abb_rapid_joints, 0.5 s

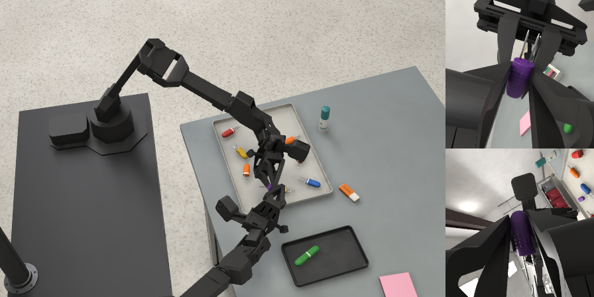R joints 45 23 96 154 26 129, 478 8 204, 55 83 -8, -27 9 -96, 18. L joints 31 33 81 103 66 -11, 467 17 207, -6 -100 1, -29 1 -96, 17. Camera 262 -794 1433, 6 61 -79, 99 -16 -4
T_ROB_R: MoveAbsJ [45.3,22.7,95.8,153.8,26.2,128.7], vmax, fine, tool0;
T_ROB_R: g_MoveTo 17.9;
T_ROB_L: MoveAbsJ [30.8,33.2,81.1,102.7,65.6,-10.6], vmax, fine, tool0;
T_ROB_L: g_MoveTo 16.8;

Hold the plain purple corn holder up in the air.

T_ROB_R: MoveAbsJ [45.7,22.7,95.9,154.1,26.2,128.3], vmax, fine, tool0;
T_ROB_R: g_MoveTo 14.5;
T_ROB_L: MoveAbsJ [30.5,32.7,81.9,102.2,66.4,-10.7], vmax, fine, tool0;
T_ROB_L: g_MoveTo 33.9;
